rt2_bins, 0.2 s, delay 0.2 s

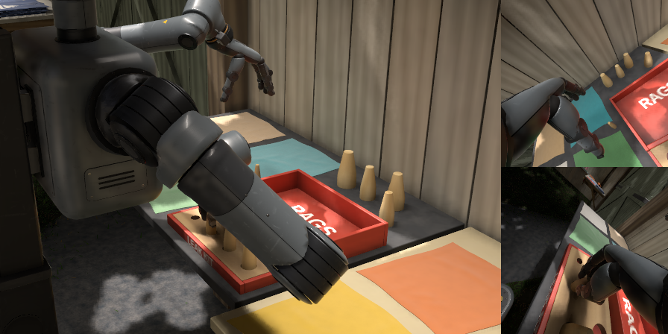R 318 88 63, 6 5 -100, 22 97 6, 11, tips 16 31 124, 25 60 125, 6 57 125, -14 43 57. L 511 261 257, 0 0 -100, -100 0 0, 96, tips 17 13 122, 29 -106 123, 6 -107 125, -18 -107 121. Base. Camera -249 -1027 722, 47 79 -40, 86 -51 0

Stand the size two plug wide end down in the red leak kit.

0 128 128 128 128 128 128 210 128 126 128 128 130 128 128 130 128 128 128 128 128 128 128 128 128 128 0 128 128 128 128 128 128 128 128 128 128 128 128 128 128 128
